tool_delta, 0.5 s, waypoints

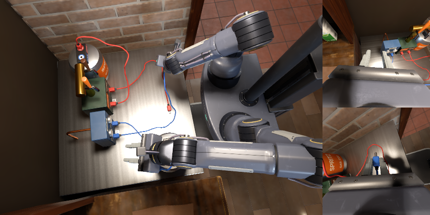R 9 948 530, -20 85 49, 96 28 -9, 19. L -111 734 76, -77 64 6, 8 0 100, 34. Base. Camera 1142, -1 95 30, 100 1 0

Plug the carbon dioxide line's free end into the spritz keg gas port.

R535343467500454553481 L500501500500500500500
